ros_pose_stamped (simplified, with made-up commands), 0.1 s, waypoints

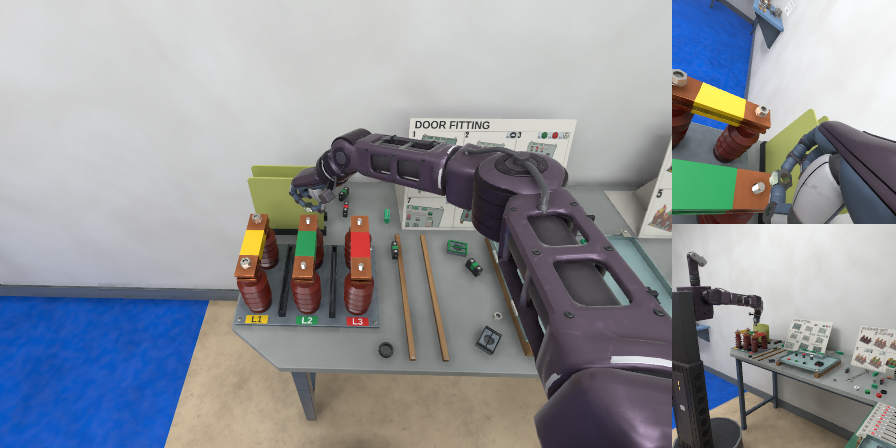R 623 -29 207, -1 1 -100, 65 76 0, 8, tips 15 24 91, 15 52 92, 6 38 52, -9 36 47, -18 35 43. Base. Head -9 49. Camera 129 -14 716, 65 -10 -75, -15 -99 0
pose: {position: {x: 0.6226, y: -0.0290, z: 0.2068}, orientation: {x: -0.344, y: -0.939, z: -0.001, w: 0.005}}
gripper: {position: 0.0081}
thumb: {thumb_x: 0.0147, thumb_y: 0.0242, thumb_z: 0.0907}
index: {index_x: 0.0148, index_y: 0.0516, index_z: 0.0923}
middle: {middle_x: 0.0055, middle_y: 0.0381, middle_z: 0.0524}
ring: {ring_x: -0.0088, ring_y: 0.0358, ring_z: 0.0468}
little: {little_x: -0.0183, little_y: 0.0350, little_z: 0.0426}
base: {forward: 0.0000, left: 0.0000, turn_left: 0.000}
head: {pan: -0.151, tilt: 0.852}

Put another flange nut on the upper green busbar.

pose: {position: {x: 0.6250, y: -0.0235, z: 0.1749}, orientation: {x: -0.345, y: -0.938, z: -0.001, w: 0.003}}
gripper: {position: 0.0000}
thumb: {thumb_x: 0.0145, thumb_y: 0.0304, thumb_z: 0.0877}
index: {index_x: 0.0167, index_y: 0.0436, index_z: 0.0876}
middle: {middle_x: 0.0056, middle_y: 0.0373, middle_z: 0.0533}
ring: {ring_x: -0.0080, ring_y: 0.0351, ring_z: 0.0474}
little: {little_x: -0.0178, little_y: 0.0340, little_z: 0.0434}
base: {forward: -0.0001, left: 0.0002, turn_left: 0.000}
head: {pan: -0.148, tilt: 0.852}
